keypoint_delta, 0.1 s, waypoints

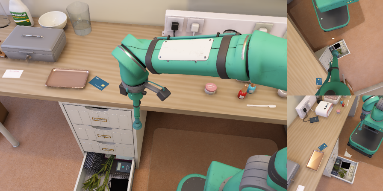R -24 676 420, 0 100 0, -44 0 -90, 40. Camera 1556, 0 78 63, 100 1 0

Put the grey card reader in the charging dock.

R494560512508501496487501508
